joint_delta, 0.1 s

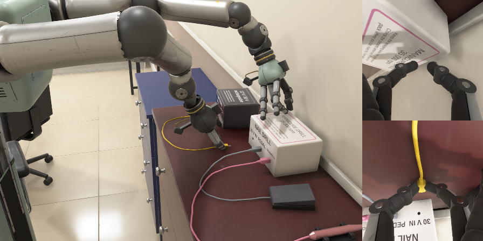R joints 101 14 -120 97 -52 -22 77, 625 -25 1018, 50 8 -86, -8 100 5, 7, tips 0 -14 143, 23 91 138, 0 10 146, -23 92 138. L joints 96 -3 -114 28 -46 28 6, 821 -19 1130, 38 -40 -84, 69 73 -4, 13, tips 0 16 145, 23 -102 130, 0 -15 146, -23 -102 129. Torso joints 861. Camera 449 -929 1575, 5 89 -46, 100 -7 -2

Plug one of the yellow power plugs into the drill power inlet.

R498501500500503501499493t500532480i500494504m500454463r500496503 L500499499498500501500501t500500500i500498498m500500500r500500500
